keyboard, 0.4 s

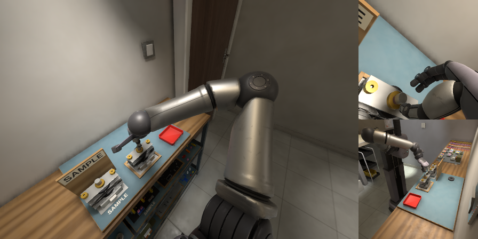R -172 424 330, 0 100 0, -58 0 82, 29, tips 13 18 105, 20 60 105, 5 60 105, -8 34 55. Base. Camera 583, 0 67 74, 100 0 0

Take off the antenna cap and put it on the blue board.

> a1 f22 s1 x3 thumb -2 -6 1 index 0 3 1 middle 0 1 2
